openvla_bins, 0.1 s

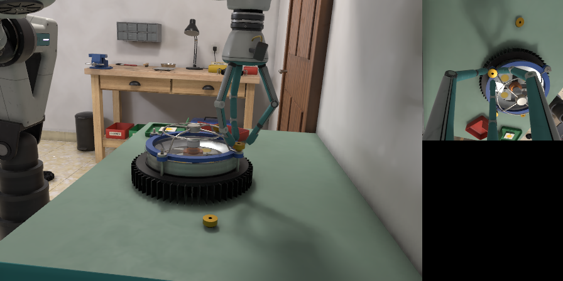R 56 -6 675, -4 96 29, -95 -13 28, 28, tips 0 -20 199, 18 10 200, -18 11 200. Base. Camera 294, 4 -96 -28

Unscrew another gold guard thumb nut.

128 128 128 126 170 141 41 128 128 128 128 128 128 128 128 128 128 128 128
